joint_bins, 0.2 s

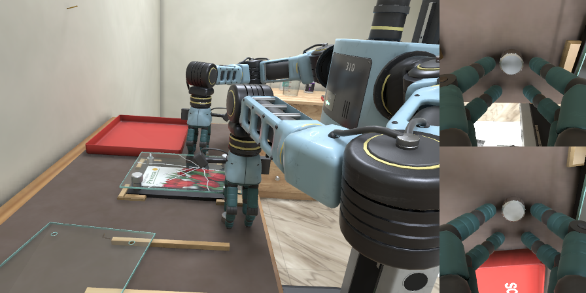R joints 70 48 -75 112 78 -95 -22, 435 -168 787, 0 0 -100, 11 99 0, 37, tips 19 -26 132, 19 27 131, -19 18 129, -19 -18 129. L joints 72 55 -81 133 -102 93 -13, 342 156 786, 0 0 -100, 1 -100 0, 36, tips 18 25 131, 19 -27 131, -19 -21 130, -19 21 130. Torso joints 562. Base. Camera 409 670 1118, -4 -94 -35, -100 2 7

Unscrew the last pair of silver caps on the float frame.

128 128 128 128 128 128 128 83 128 128 128 128 127 129 128 129 129 128 127 129 128 128 128 128 128 128 128 84 128 128 128 128 129 128 128 128 128 128 128 128 128 128 128 128
